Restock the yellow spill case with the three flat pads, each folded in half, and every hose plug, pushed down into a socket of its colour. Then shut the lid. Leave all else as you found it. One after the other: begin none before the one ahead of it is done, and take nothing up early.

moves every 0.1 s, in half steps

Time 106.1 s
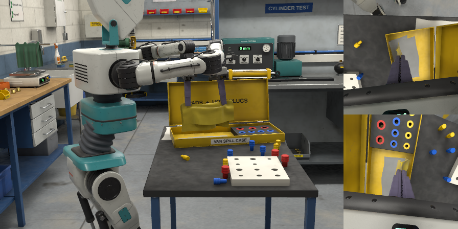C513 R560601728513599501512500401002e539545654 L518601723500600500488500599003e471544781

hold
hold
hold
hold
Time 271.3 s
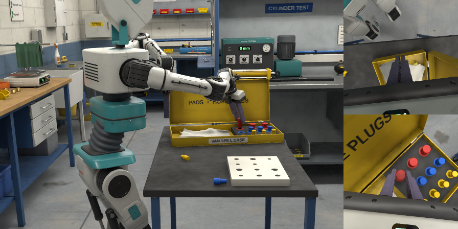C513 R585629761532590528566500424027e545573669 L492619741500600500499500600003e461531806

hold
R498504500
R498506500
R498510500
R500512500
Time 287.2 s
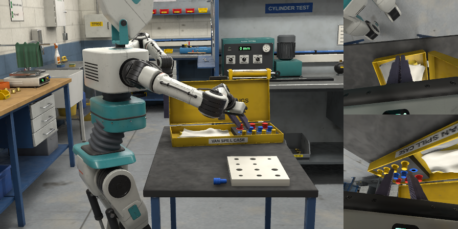C513 R583626719546571553424500565039e537576610 L492619741500600500499500600003e461531807

R500480406498520502500
R500496402498522504500
R500502400500522504500
R500502400500522504500
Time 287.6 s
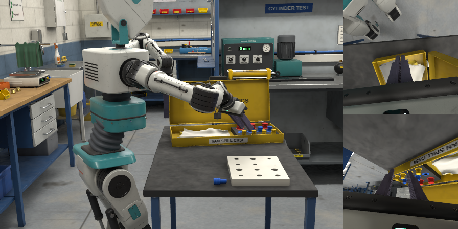C513 R583623698553572544436499577039e529568595 L492619741500600500499500600003e461531807

R500500400498524504500
R500502400498524504500
R500502400498522502500
R498502400498522502500
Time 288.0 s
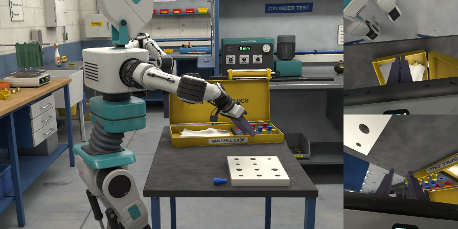C513 R583623675558574534451499587039e518557584 L492619741500600500499500600003e461531807

R492502399498522504500
R486502400500522504500
R480502402500524504500e438450473
R474502403498522504500
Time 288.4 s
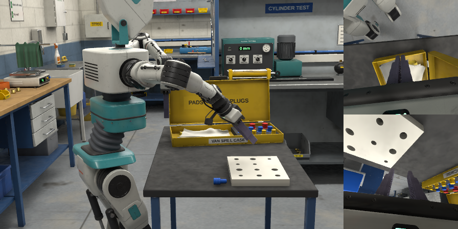C513 R580623653561576523467498594039e505544577 L492619741500600500499500600003e461531807

R468504405498522504500
R464506405498524504500
R460506408498522502500
R455506410498522502500
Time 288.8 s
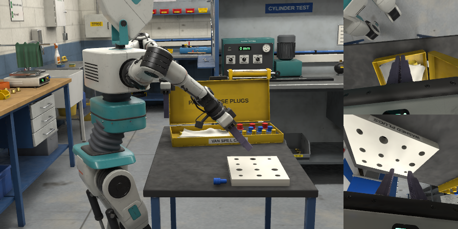C513 R573624632563577511483499599039e490533574 L492619741500600500499500600003e460531807

R449508415498522504500e432468496
R440510421500522504500
R436512424500520504500
R432516430498516504500e419490503
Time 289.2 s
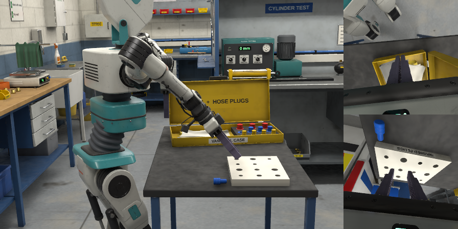C513 R560626614562578501500499600039e474527574 L492619741500600500499500600003e461531807

R427520438498510502500e400512502
R424526447e391518507
R433536458e407530510
R449546468e433542508
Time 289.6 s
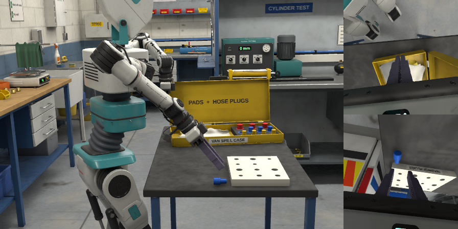C513 R544632602562578497504500600039e452531575 L492619741500600500499500600003e461531807

R474552480e464554499
R495550490e485562493
R502540494e495554494
R500528498e496538498
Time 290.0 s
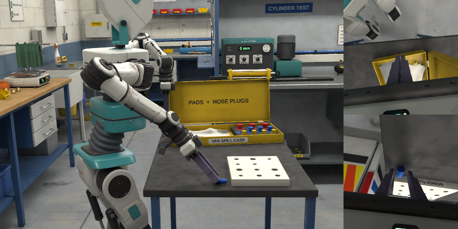C513 R541642599562579497504500600039e445544575 L492619741500600500499500600003e461531807

R498514500e500514498
hold
hold
hold
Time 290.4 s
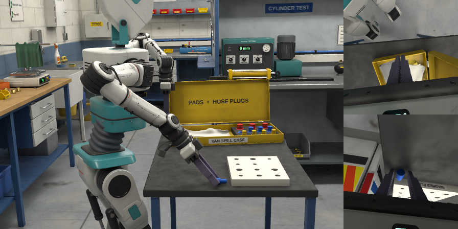C513 R541644599561579497504500600039e445546574 L492619741500600500499500600003e461531806

R500500500500500500461
hold
hold
hold
hold
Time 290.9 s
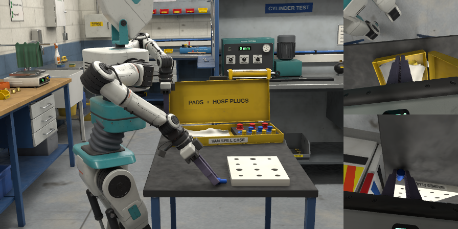C513 R541645599561579497504500600022e445546574 L492619741500600500499500600003e461531806

hold
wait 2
R502488502
R502474502
R502460502504504502500
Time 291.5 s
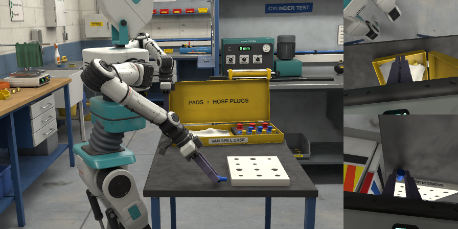C513 R541642599561579497504500600022e446543575 L492619741500600500499500600003e461531806

R506448504508508503500
R521442516515514507500
R538442525521522510500
R549454538525524510500
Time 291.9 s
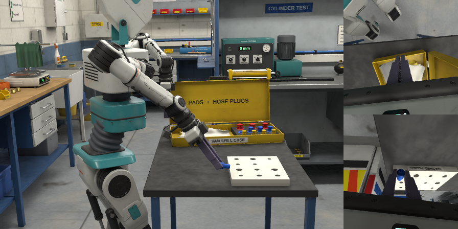C513 R545629602556583499516490598022e454528576 L492619741500600500499500600003e461531806

R554464545525524510500e563488491
R558474551525524510500
R555482559525524510500
R553488563525526512500
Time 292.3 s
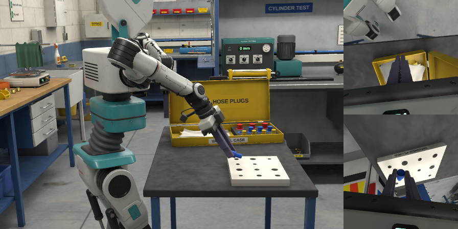C513 R557623614549587506535474590022e469529573 L492619741500600500499500600003e461531806

R551488565525524510500
R548490568527524510500
R544492572527524510500
R538494575525524510500
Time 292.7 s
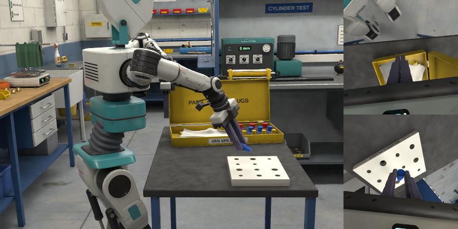C513 R567621627544589514552463577022e486537572 L492619741500600500499500600003e461531806

R531496579525524510500
R529496581525524512500
R527496581525524512500
R525496580525524510500
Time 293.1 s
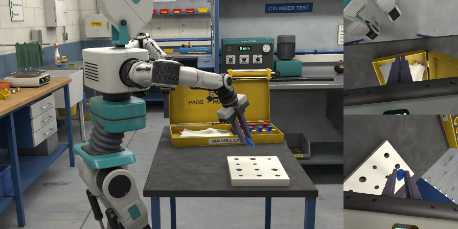C513 R575620647538589524571455554022e501545575 L492619741500600500499500600003e461531806

R523496582525524510500
R519498584525524512500
R515498586525524512500
R511496585525524510500
